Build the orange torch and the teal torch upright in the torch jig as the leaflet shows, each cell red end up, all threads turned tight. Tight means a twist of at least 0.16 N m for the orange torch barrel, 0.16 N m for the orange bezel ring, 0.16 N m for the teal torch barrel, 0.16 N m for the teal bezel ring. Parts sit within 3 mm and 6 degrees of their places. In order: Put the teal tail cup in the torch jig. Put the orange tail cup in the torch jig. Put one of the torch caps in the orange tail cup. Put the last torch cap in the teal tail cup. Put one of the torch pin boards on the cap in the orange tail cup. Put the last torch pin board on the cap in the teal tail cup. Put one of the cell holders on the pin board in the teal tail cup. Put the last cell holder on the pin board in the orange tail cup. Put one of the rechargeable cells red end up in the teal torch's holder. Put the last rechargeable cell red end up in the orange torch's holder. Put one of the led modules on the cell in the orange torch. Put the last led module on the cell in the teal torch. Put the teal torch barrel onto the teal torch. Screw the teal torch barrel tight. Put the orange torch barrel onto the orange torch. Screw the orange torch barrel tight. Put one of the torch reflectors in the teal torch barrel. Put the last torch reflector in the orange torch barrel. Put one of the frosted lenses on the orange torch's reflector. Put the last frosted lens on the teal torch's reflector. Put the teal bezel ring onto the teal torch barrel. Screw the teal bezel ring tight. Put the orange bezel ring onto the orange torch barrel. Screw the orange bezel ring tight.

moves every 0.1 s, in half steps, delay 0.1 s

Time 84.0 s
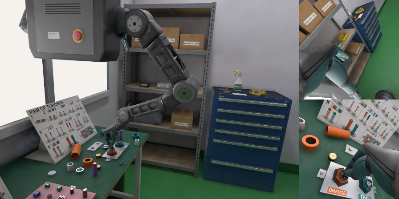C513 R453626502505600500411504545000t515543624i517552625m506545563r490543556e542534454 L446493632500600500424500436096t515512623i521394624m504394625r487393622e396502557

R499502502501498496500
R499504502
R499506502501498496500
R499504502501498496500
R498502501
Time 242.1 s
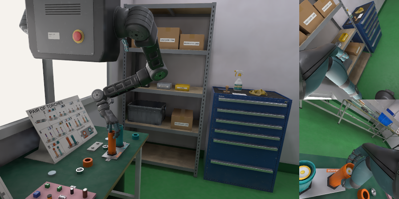C513 R455609501500600500570500429044t515517624i524576625m506576625r490540566e512519517 L446493632500600500424500436096t515512623i521394624m504394625r487393622e396502557

R500500500500502500500i500495500m500496500
Ri500495500m500496500
R500500500500502500500i500495500m500496500
R500500500500504500500i500501500m500496500
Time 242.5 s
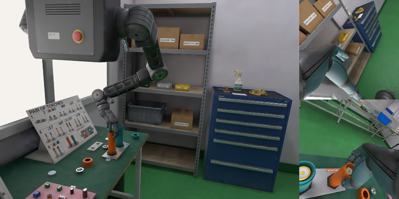C513 R455609501500600500569500428040t515515624i524570625m506571625r490540566e512519517 L446493632500600500424500436096t515512623i521394624m504394625r487393622e396502557

R500500500500506500500i500501500m500496500
R500500500500520500500t500503500i500499500m500501500
R498500499500542500500t501516498i499491498m500495498r500500498
R498502499500572500500t502529493i498485496m499488495r500500497
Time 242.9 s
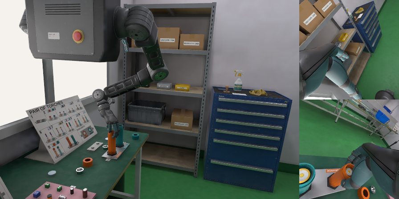C513 R455609501500600500564500424040t515515624i524570625m506570625r490540566e513520516 L446493632500600500424500436096t515512623i521394624m504394625r487393622e396502557

R498502499500596500500t504536489i498482494m499483493
R500500500499608502500t504534490r500500497
R500500500501610502500t504534489i497481494m500481493r500500497
R498500499502612501500e581500430
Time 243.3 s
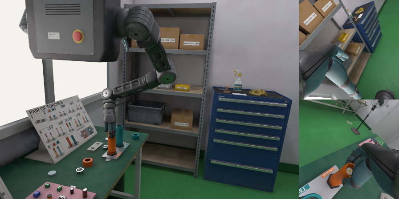C513 R455609501500600500498500400034t514519624i525568625m506569625r490540562e530523504 L446493632500600500424500436096t515512623i521394624m504394625r487393622e396502557

R498500499500612500500t505534489r500500497
R498500501499610502500
R499500502501610502500t505535489r500501497
R499500502501610502500
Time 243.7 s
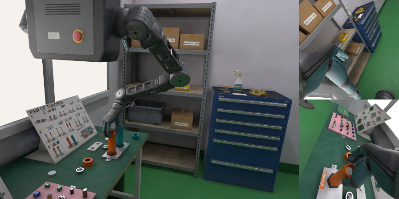C513 R454609501501600499427500431035t514519624i524568625m507569625r490541559e544523487 L446493632500600500424500436096t515512623i521394624m504394625r487393622e396502557

R499502502502610501500
R500502500502606501500t505535489r500501498
R498500499502600501500
R500500500502594501500
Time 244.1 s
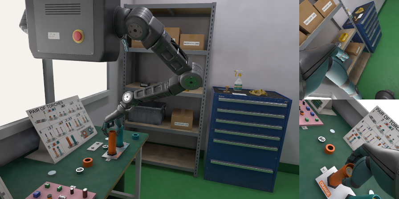C513 R454609501500600499400500501035t514519624i524568625m507569625r490542557e551523467 L446493632500600500424500436096t515512623i521394624m504394625r487393622e396502557

R498502501502590501500
R498502499502590501500
R500500500502590501500
R499500502502590499500
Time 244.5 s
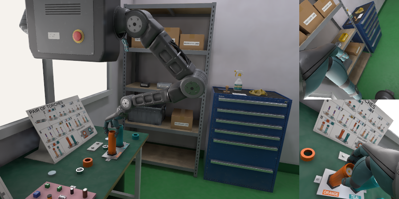C513 R454610502499600499421500562035t515519624i524567625m507569625r490542556e545530442 L446493632500600500424500436096t515512623i521394624m504394625r487393622e396502557

R499502502502596499500
R499502502502604499500
R502500501501610496500e348526385
R502500501501612496500
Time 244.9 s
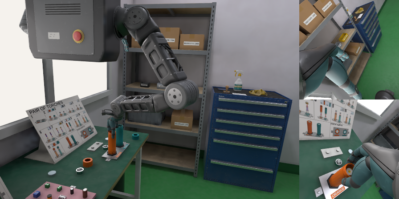C513 R454610502498600499479500598035t515519624i524567625m507569625r490542556e521536417 L446493632500600500424500436096t515512623i521394624m504394625r487393622e396502557

R502502501501614496500e329512436
R502502499501612498500e339510468
R502500499501592498500e390514499
R501500498501564496500e443516519
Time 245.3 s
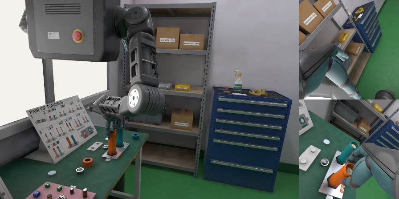C513 R455610502498600500554501584035t515519624i524567625m507569625r490542556e492538409 L446493632500600500424500436096t515512623i521394624m504394625r487393622e396502557

R501500498499544496500e475518528
R500500500499538498500e483516529
R500502500500536500500e486516527
R500502500500536500500e486516527
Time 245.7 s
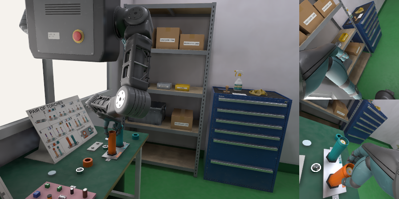C513 R455610502500600500578500562035t515519624i524567625m507569625r490542556e488542414 L446493632500600500424500436096t515512623i521394624m504394625r487393622e396502557

R500500500500526500500
hold
hold
hold
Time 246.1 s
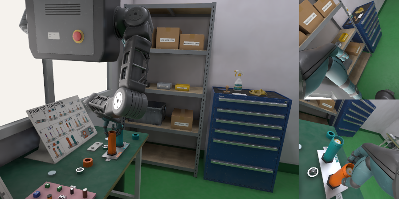C513 R455610502500600500586500550035t515519624i524567625m507569625r490542556e486543416 L446493632500600500424500436096t515512623i521394624m504394625r487393622e396502557

Rt505532491i498484496m499484494r500501500
Rt502515497i499493498m499492497
Rt500499500i500501500m500501500r500499500
Rt499497500i500502500m500503500r500499500
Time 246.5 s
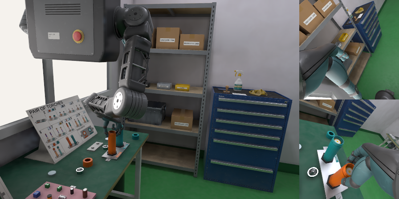C513 R455610502500600500586500550036t515517624i524568625m506570625r490543556e486543416 L446493632500600500424500436096t515512623i521394624m504394625r487393622e396502557

Rt499496500i500504500m501504500
R500502500500492500500t500492500i500512500m500511500r500499503
R499500502500458500500t500494500i499512500m500509500r500499505e558500500
R499500502500420500500t500498500i499508500r500500507
